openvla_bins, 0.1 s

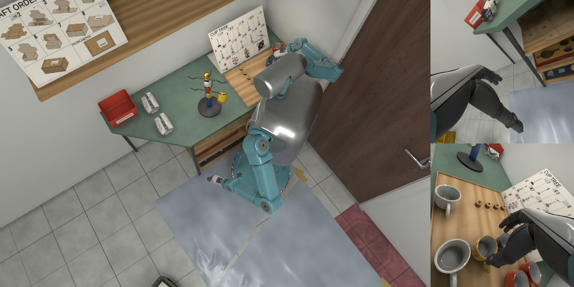R 414 -533 2008, 3 40 92, -98 -18 11, 69, tips 15 4 125, 24 89 126, 6 89 126. L 21 247 1889, 3 36 93, 89 42 -19, 96, tips 15 12 123, 21 -106 124, 4 -106 125. Base. Camera 2586, -3 -36 -93

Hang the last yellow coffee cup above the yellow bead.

129 129 130 129 128 127 185 128 128 128 128 128 128 128 128 128 128 128 128 128 128 128 255 128 128 128 128 128 128 128 128 128 128 128 128
